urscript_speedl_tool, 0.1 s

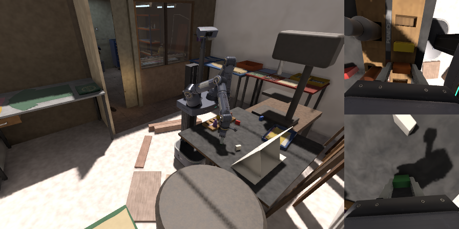R 416 922 1129, 0 100 0, -43 0 -90, 43. L 518 916 1530, 0 100 1, -58 0 81, 54. Base. Camera 1759, 0 51 86, 100 0 0

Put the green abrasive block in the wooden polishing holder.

speedl(in_tool([0.003, 0.003, -0.103, 0.00, 0.00, 0.00]), a=5) # right
rq_move(168) # right
speedl(in_tool([0.001, -0.003, -0.122, 0.00, 0.00, 0.00]), a=5) # left
rq_move(131) # left
set_base([0.000, 0.000, 0.00])
